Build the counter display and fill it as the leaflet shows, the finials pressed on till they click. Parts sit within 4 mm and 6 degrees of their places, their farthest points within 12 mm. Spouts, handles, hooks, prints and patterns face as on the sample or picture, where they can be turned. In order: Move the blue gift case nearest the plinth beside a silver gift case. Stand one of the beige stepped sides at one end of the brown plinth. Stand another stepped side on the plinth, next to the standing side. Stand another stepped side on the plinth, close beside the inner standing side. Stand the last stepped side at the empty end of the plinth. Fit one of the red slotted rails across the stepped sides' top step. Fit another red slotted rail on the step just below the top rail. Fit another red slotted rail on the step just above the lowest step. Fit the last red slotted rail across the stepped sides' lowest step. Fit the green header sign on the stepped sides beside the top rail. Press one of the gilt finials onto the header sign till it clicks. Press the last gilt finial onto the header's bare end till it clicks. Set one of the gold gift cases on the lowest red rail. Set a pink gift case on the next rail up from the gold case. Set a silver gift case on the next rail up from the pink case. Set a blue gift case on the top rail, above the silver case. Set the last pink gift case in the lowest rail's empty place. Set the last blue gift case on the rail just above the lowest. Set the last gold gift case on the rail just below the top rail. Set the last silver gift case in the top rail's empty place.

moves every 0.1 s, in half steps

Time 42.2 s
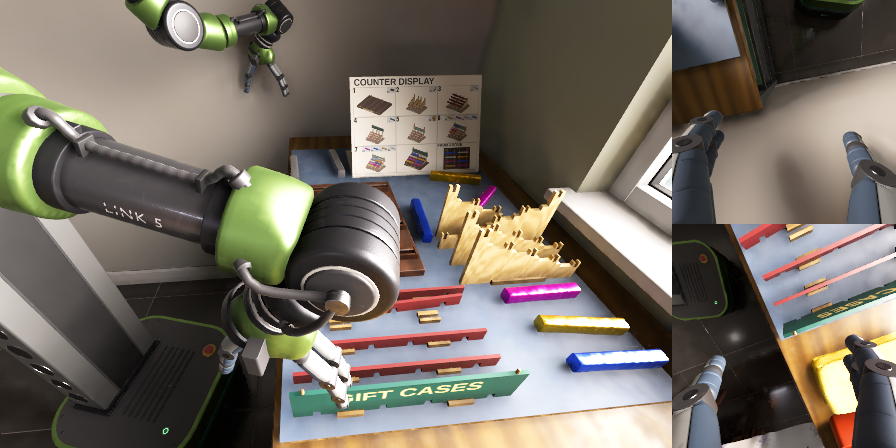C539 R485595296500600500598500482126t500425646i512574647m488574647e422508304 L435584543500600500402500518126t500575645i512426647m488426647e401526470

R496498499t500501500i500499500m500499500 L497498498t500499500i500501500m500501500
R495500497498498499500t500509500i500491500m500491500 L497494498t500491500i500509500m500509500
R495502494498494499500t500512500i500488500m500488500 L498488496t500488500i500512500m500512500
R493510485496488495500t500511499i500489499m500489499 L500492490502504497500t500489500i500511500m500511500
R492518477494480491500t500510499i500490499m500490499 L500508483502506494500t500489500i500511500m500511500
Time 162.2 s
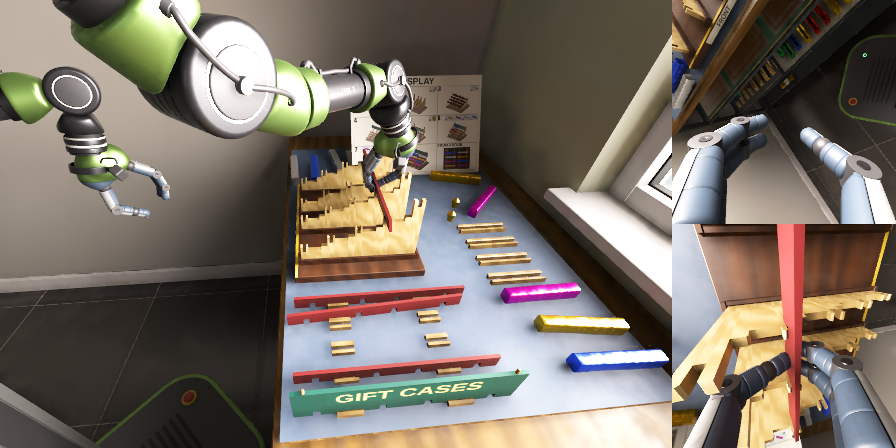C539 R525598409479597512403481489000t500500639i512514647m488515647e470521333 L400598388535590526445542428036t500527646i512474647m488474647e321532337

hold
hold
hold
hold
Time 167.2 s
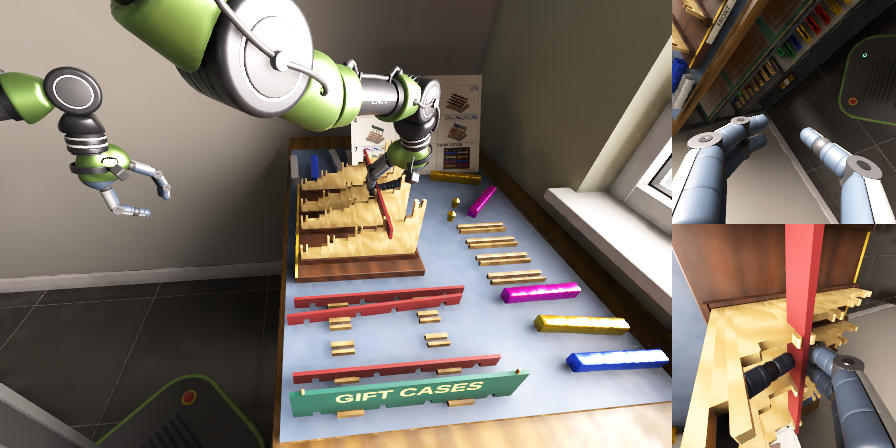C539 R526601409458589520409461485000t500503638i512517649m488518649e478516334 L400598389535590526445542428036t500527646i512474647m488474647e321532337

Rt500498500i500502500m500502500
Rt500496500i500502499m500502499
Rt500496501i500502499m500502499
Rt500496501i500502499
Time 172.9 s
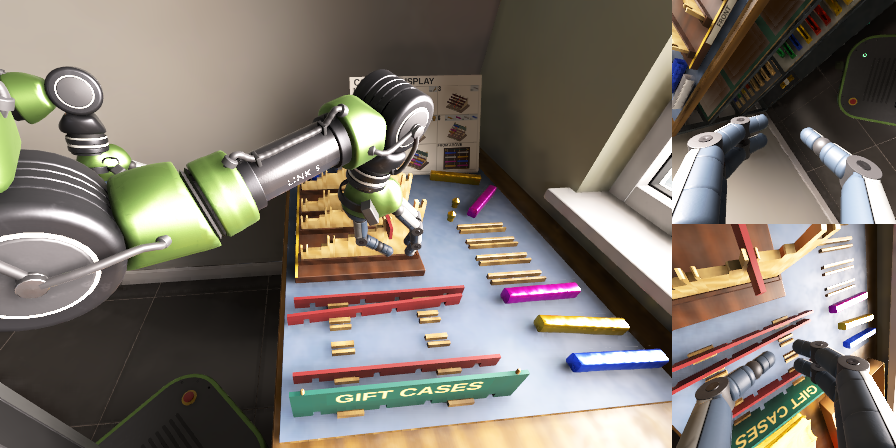C539 R526591348546589502588455487019t500482645i512518647m488518647e446539295 L401598389535590526445542428036t500527646i512474647m488474647e321532337

R500516466505550506500
R500516466505550506500
R500516466508550506500
R500518466508550506500
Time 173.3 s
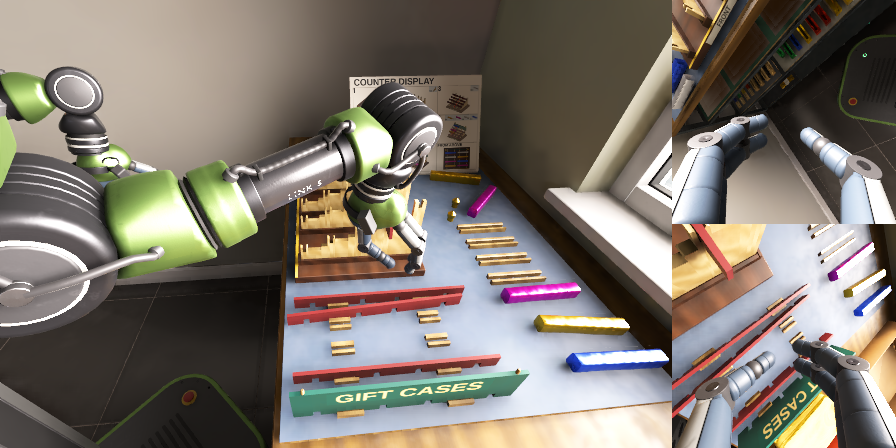C539 R526594342541591492583459461019t500482645i512518647m488518647e445539294 L401598389535590526445542428036t500527646i512474647m488474647e321532337

R499518467508550506500
R497520466507550505500
R497520466508550503500
R497520466508550503500
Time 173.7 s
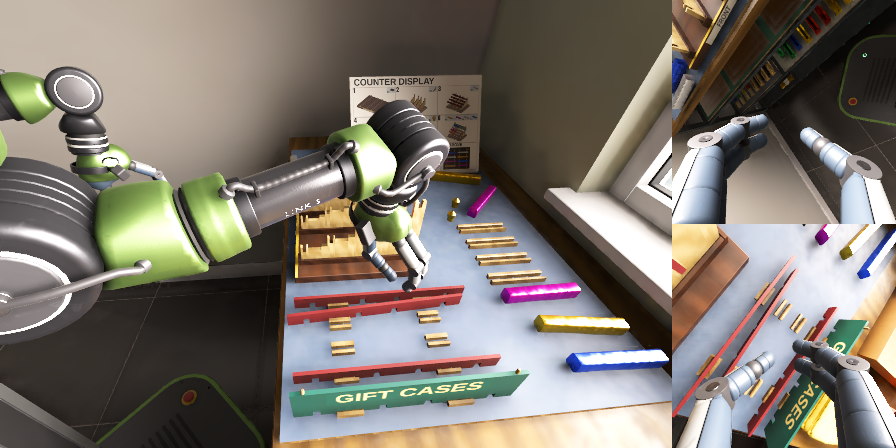C539 R526597337535592485569464438019t500482645i512518647m488518647e443539292 L401598389535590526445542428036t500527646i512474647m488474647e321532337

R498520469509550501500
R498520469509550501500
R496522470507550500500
R498524469507550500500
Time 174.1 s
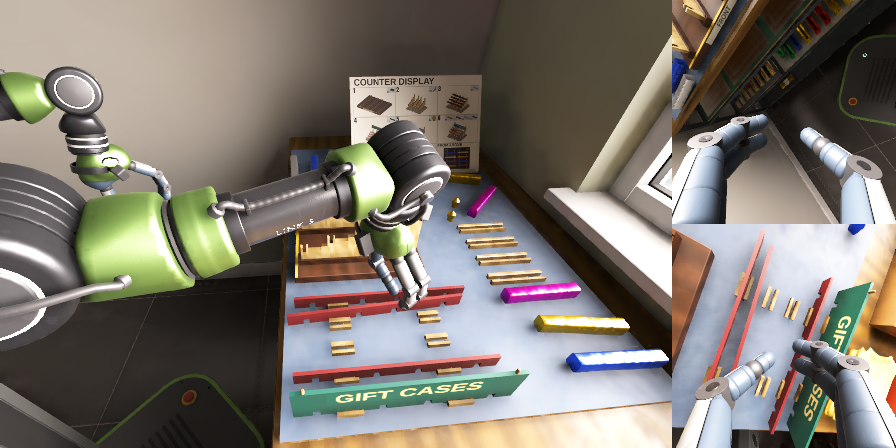C539 R526601332529594480549468419019t500482645i512518647m488518647e441539291 L401598389535590526445542428036t500527646i512474647m488474647e321532337

R496526470508550499500
R496526468508550499500
R496528468507550497500
R496530468507546497500
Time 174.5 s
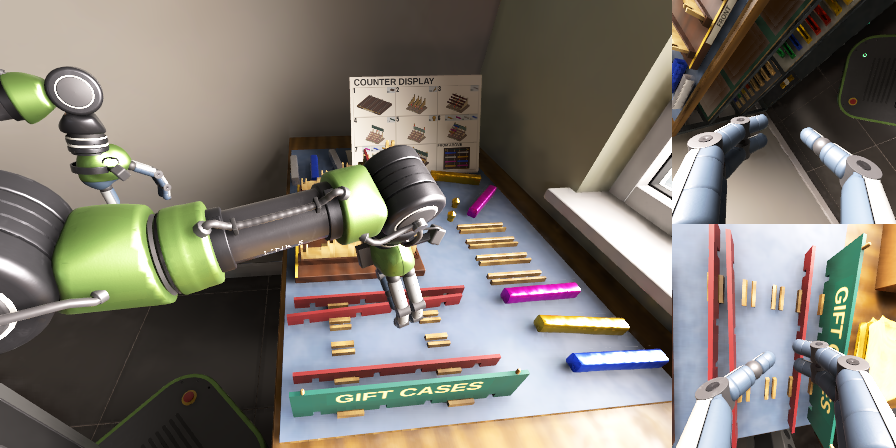C539 R526605327523594477524471407019t500482645i512518647m488518647e438539289 L401598389535590526445542428036t500527646i512474647m488474647e321532337

R498530469505540496500
R497530473504528498500
R496528478501516498500
R498518486501508498500
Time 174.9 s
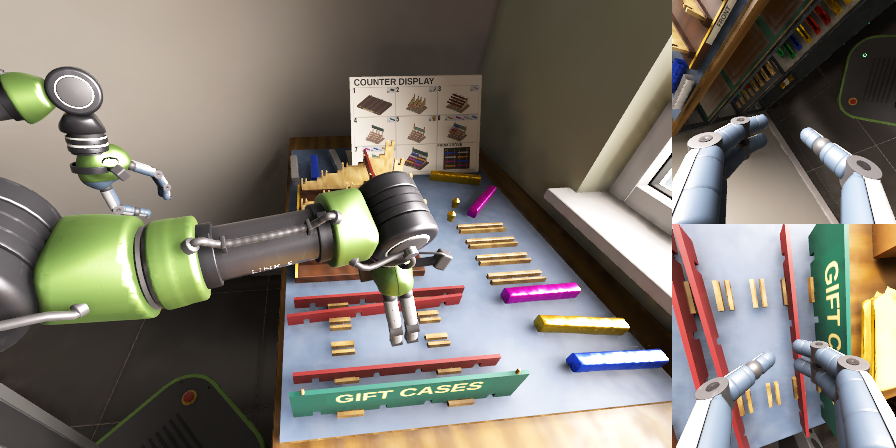C539 R526610322520595475507473404019t500482645i512518647m488518647e436539288 L401598389535590526445542428036t500527646i512474647m488474647e321532337

R499510492
hold
hold
hold
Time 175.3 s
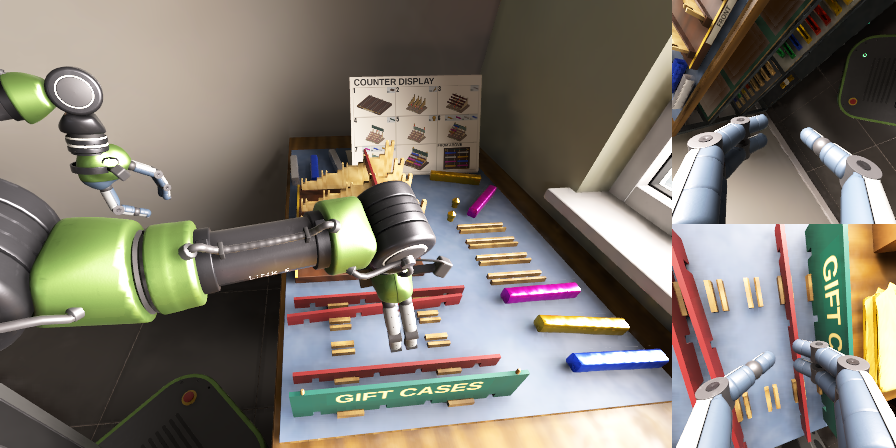C539 R526612321520595475505474404019t500482645i512518647m488518647e436539288 L401598389535590526445542428036t500527646i512474647m488474647e321532337

R498504489
R498510479
R500522466
R500532458499498502500
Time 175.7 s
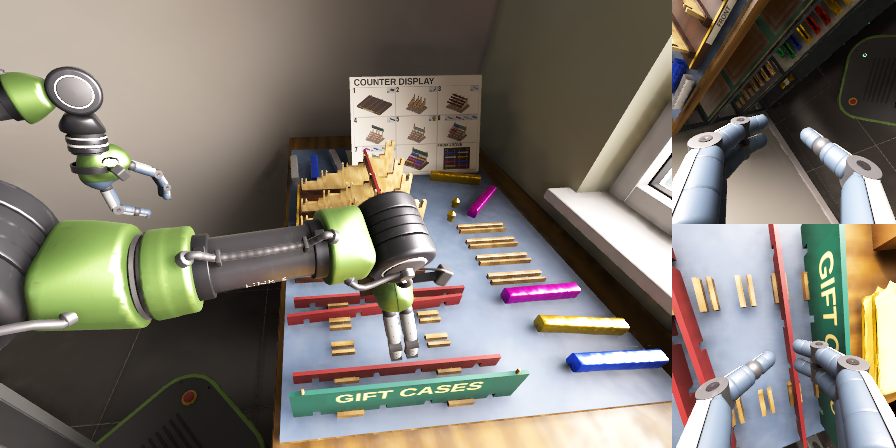C539 R526613319520595475505474404019t500482645i512518647m488518647e435539288 L401598389535590526445542428036t500527646i512474647m488474647e321532337

R501542464
R500546476
R499544487
R497536493
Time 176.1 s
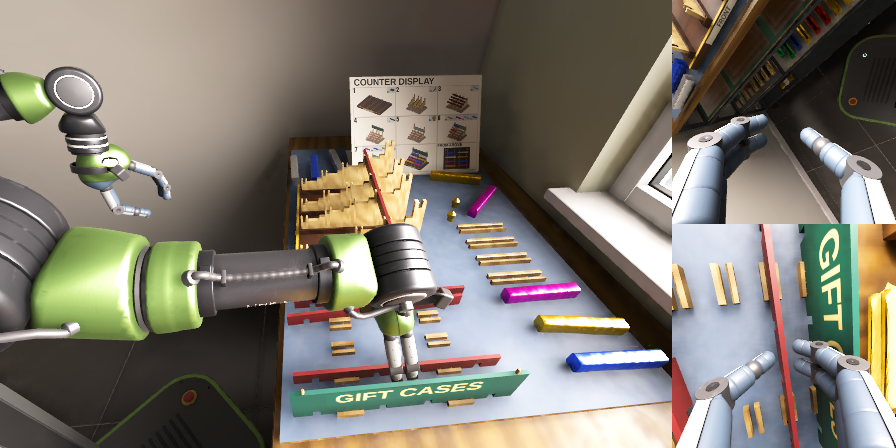C539 R526621314519595475506473404019t500482645i512518647m488518647e436539288 L401598389535590526445542428036t500527646i512474647m488474647e321532337

R497524498
hold
hold
R498500499t500504500i500495500m500495500
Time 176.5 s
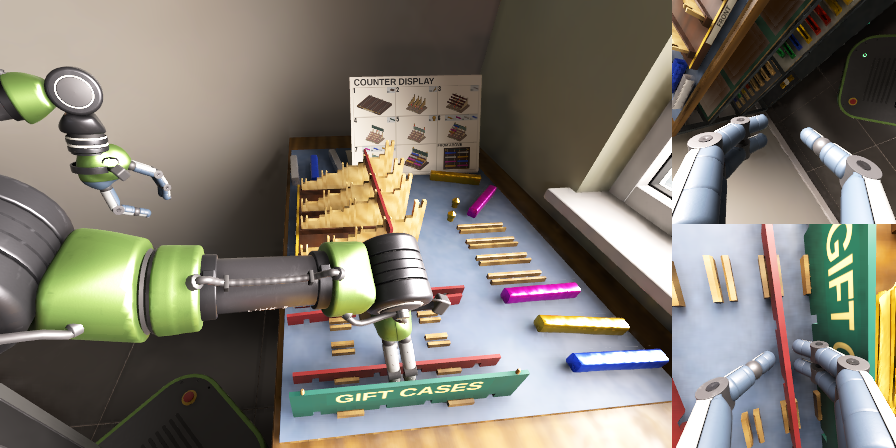C539 R526623314519595475506473404019t500482645i512518647m488517647e437539289 L401598389535590526445542428036t500527646i512474647m488474647e321532337

Rt500505500i500494500
Ri500494500m500495500
Rt500505500i500494500m500494500
Rt500505500i500494500m500495500
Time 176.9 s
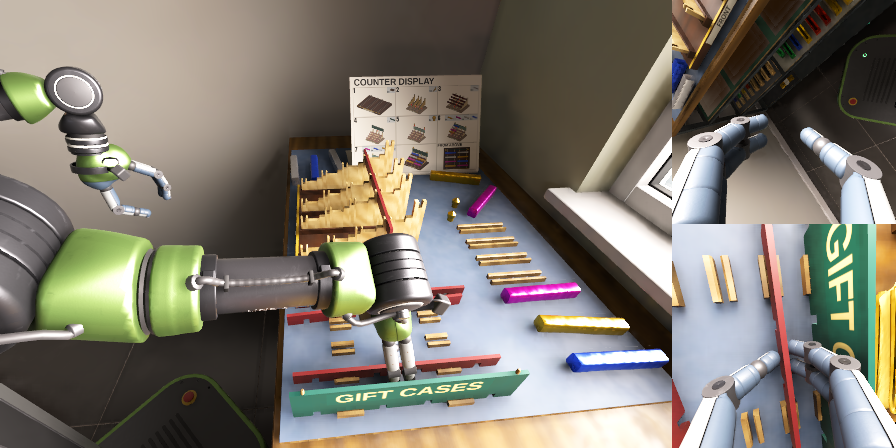C539 R526623314519595475506473404006t500488645i512511647m488511647e437539289 L401598389535590526445542428036t500527646i512474647m488474647e321532337

Rt500505500i500494500m500494500
Rt500499500i500498499m500494500
Rt500512494i500489495m500490495
Rt500525485i500480489m500481489
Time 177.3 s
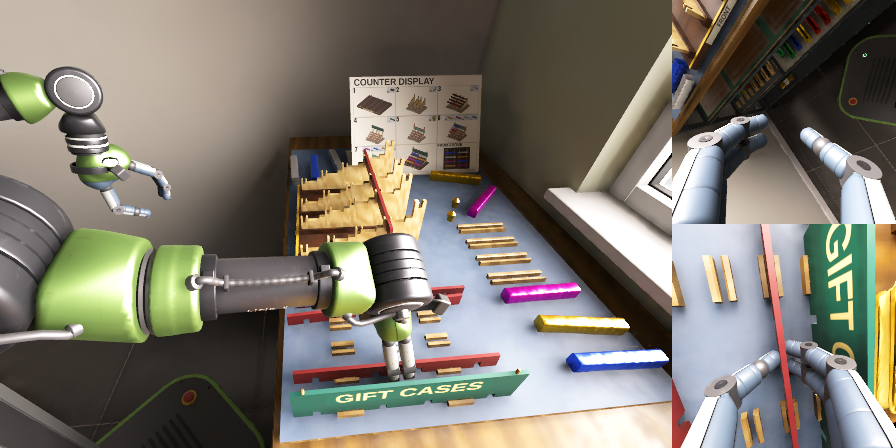C539 R526623314519595475506473404002t500489645i512508647m488508647e437539289 L401598389535590526445542428036t500527646i512474647m488474647e321532337

Rt500534477i500473484m500474484
R498496499
R498486499t500531479
R497474500
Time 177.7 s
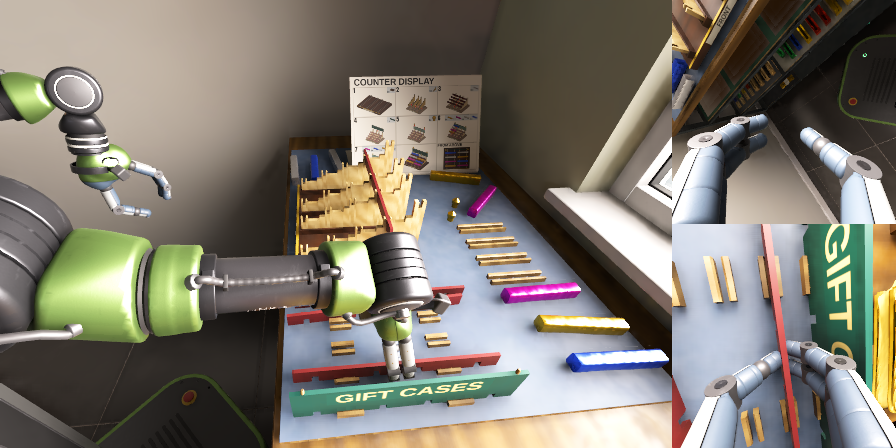C539 R526623314519595475506473404000t500491644i512507646m488507646e437539289 L401598389535590526445542428036t500527646i512474647m488474647e321532337

R489456505500494497500
R479440509500484497500
R463424518502472497500
R450414526503464495500
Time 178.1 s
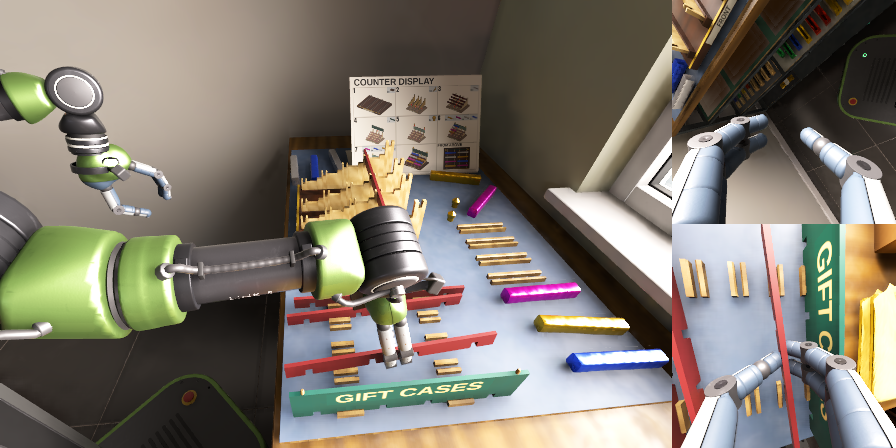C539 R523615315522595476512473404000t500491644i512507646m488507646e432539287 L401598389535590526445542428036t500527646i512474647m488474647e321532337

R440412533505456496500
R436414538505452496500
R440418543505450496500
R443422545505450496500
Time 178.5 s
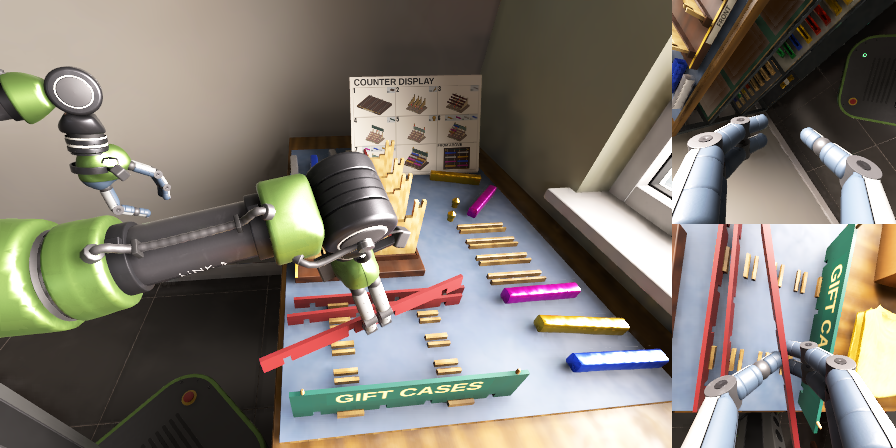C539 R514601321530594486536475410000t500491644i512507646m488507646e423538283 L401598389535590526445542428036t500527646i512474647m488474647e321532337

R450428550506450499500
R455434556504450501500
R462442567504450501500
R469450574503450502500
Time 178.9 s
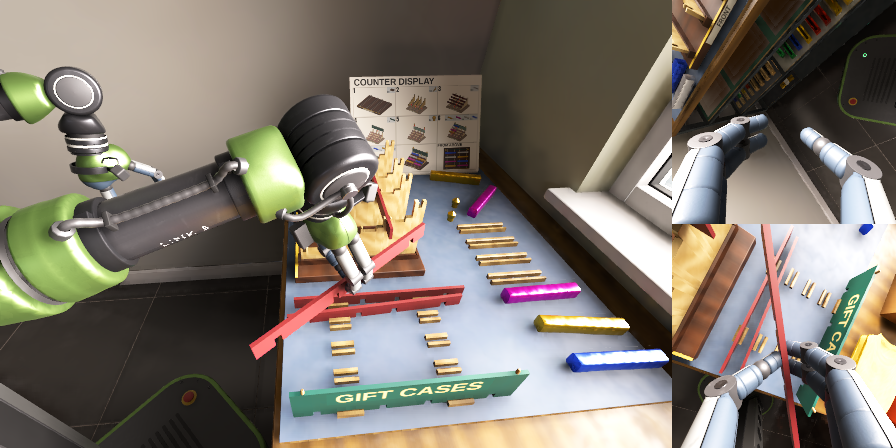C539 R505589332533594498562477425000t500491644i512507646m488507646e421538281 L401598389535590526445542428036t500527646i512474647m488474647e321532337

R479458585503450502500t500530480m500474484
R489466595502450504500
R498474606501450506500
R507482618501450506500
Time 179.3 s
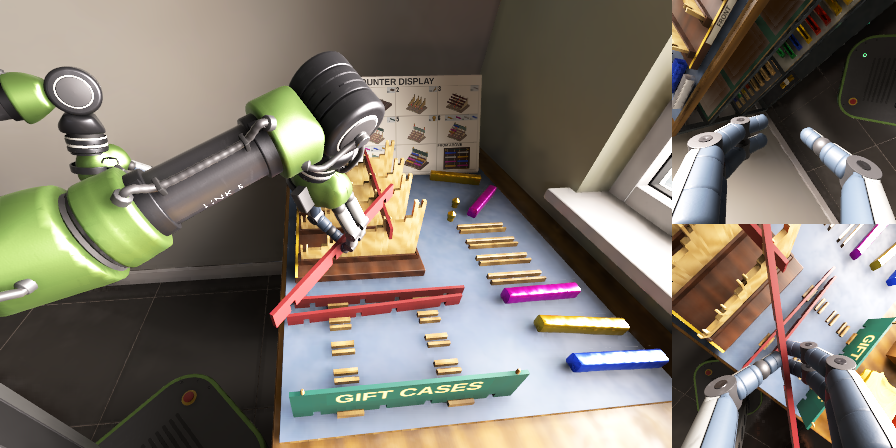C539 R503583348530595508581479445000t500491644i512507646m488507646e429539284 L401598389535590526445542428036t500527646i512474647m488474647e321532337

R512490629500452507500
R517496635498452506500
R518502640498452506500
R520506642498454506500
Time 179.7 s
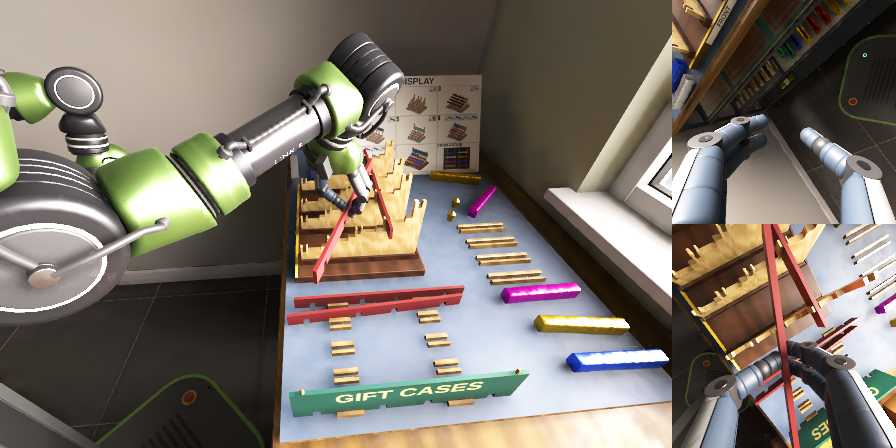C539 R506583370524596514593481469000t500491644i512507646m488507646e445539296 L401598389535590526445542428036t500527646i512474647m488474647e321532337

R517510642498454506500
R513514640497456505500
R509516636498458503500
R506518627498462503500
